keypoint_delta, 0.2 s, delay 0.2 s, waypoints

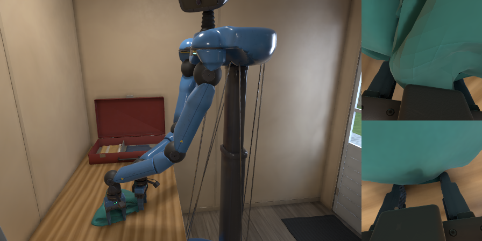R -219 769 1096, 0 100 0, 9 0 100, 52. L -327 770 981, -1 100 0, 90 1 43, 61. Base. Camera 785, -1 27 96, 100 2 0

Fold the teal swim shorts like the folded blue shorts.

R499504500500500500500500500 L499503500506499502498501498 B500500500
